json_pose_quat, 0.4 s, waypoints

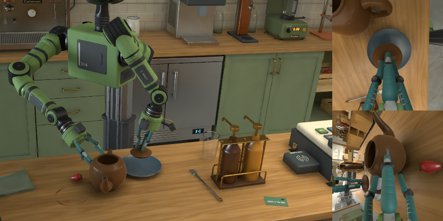R 463 247 89, 15 86 -49, 81 -39 -44, 60. L 310 367 110, 13 -22 -97, -48 -87 13, 19. Camera 1703 1118 999, -82 -39 -42, -45 89 7
{"right": {"position": [0.463, 0.247, 0.089], "rotation": [0.415, -0.783, -0.364, -0.287], "gripper": 0.060}, "left": {"position": [0.310, 0.367, 0.110], "rotation": [0.092, 0.962, -0.240, 0.090], "gripper": 0.019}}

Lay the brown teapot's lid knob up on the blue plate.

{"right": {"position": [0.464, 0.248, 0.086], "rotation": [0.410, -0.785, -0.365, -0.286]}, "left": {"position": [0.303, 0.367, 0.065], "rotation": [0.093, 0.963, -0.236, 0.088], "gripper": 0.000}}
